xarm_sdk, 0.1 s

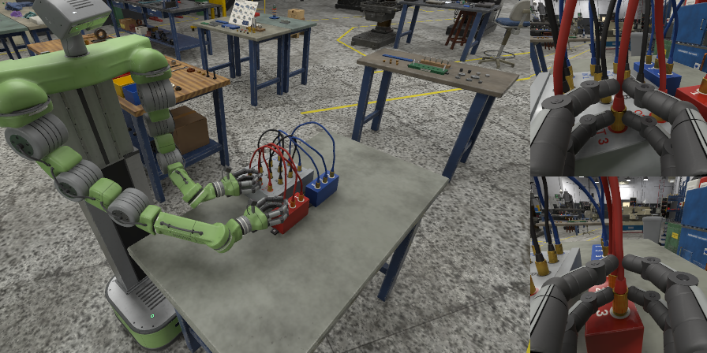R 612 281 124, 23 97 2, 97 -23 3, 2, tips 19 -7 146, 18 11 146, -18 15 146, -18 -11 145. L 437 347 115, 37 93 -3, 93 -37 -1, 1, tips 19 10 147, 18 -7 144, -18 -11 144, -18 11 144. Base. Camera 1091 -362 852, -52 60 -60, 76 65 -1
right.set_servo_cartesian([612.2, 281.2, 123.8, 51.7, -88.1, -154.8])
right.set_gripper_position(14)
right.move_thumb(18.5, -6.9, 146.1)
right.move_index(18.4, 11.1, 146.4)
right.move_middle(-18.4, 14.7, 145.7)
right.move_ring(-18.4, -11.4, 144.9)
left.set_servo_cartesian([437.1, 347.4, 115.5, -164.4, -88.2, 52.5])
left.set_gripper_position(5)
left.move_thumb(18.9, 10.2, 146.9)
left.move_index(18.4, -6.6, 144.5)
left.move_middle(-18.4, -11.0, 144.1)
left.move_ring(-18.4, 11.4, 144.2)
base.move(0.0, 0.0, 0.0)

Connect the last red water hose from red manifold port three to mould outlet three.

right.set_servo_cartesian([612.5, 280.9, 119.0, 57.4, -88.2, -160.6])
right.set_gripper_position(0)
right.move_thumb(18.4, 37.2, 108.2)
right.move_index(18.4, -45.7, 87.3)
right.move_middle(-18.4, -41.4, 92.6)
right.move_ring(-18.4, 41.4, 92.7)
left.set_servo_cartesian([438.2, 349.3, 116.8, -161.7, -89.0, 49.8])
left.set_gripper_position(0)
left.move_thumb(17.9, -36.8, 108.0)
left.move_index(18.4, 46.4, 89.5)
left.move_middle(-18.4, 40.8, 94.2)
left.move_ring(-18.4, -40.8, 94.2)
base.move(-0.1, 0.1, 0.0)
